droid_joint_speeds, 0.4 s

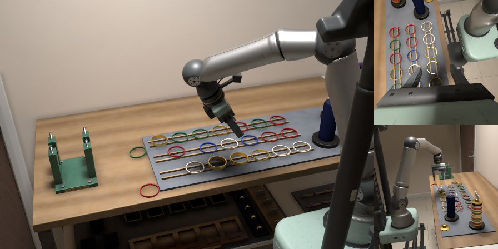R joints -27 17 28 100 -23 95 -24, 339 248 159, -5 -53 -85, -100 10 0, 72. Torso joints 441. Camera -667 688 856, 81 -23 -53, -29 -96 -2

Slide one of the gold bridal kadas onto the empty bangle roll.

[-0.07, 0.07, 0.05, 0.29, -0.45, -0.23, -0.29, 0.35, 0.000]
